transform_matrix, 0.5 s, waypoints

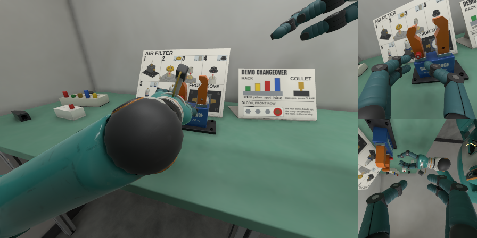R 472 5 263, -35 76 -55, -91 -42 0, 42, tips 0 -30 146, 12 29 147, -12 29 147. L 471 216 113, 91 39 -16, 32 -88 -36, 27, tips 0 22 145, 12 -22 147, -12 -21 147. Base. Head 30 26. Camera 188 46 216, 78 45 -43, 50 -87 0
right matrix: 0.234 -0.906 -0.353 0.472 -0.498 -0.423 0.757 0.005 -0.835 -0.002 -0.550 0.263; gripper: 0.042; thumb: 0.000 -0.030 0.146; index: 0.012 0.029 0.147; middle: -0.012 0.029 0.147
left matrix: 0.278 0.318 0.906 0.471 -0.275 -0.878 0.392 0.216 0.920 -0.359 -0.157 0.113; gripper: 0.027; thumb: 0.000 0.022 0.145; index: 0.012 -0.022 0.147; middle: -0.012 -0.021 0.147
base: 0.000 0.000 0.000
head: 0.525 0.449

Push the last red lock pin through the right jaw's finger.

right matrix: 0.235 -0.906 -0.352 0.472 -0.498 -0.423 0.757 0.005 -0.835 -0.003 -0.550 0.264
left matrix: 0.510 0.058 0.858 0.452 -0.386 -0.876 0.289 0.270 0.769 -0.479 -0.425 0.106; gripper: 0.026; thumb: 0.000 0.022 0.146; index: 0.012 -0.021 0.147
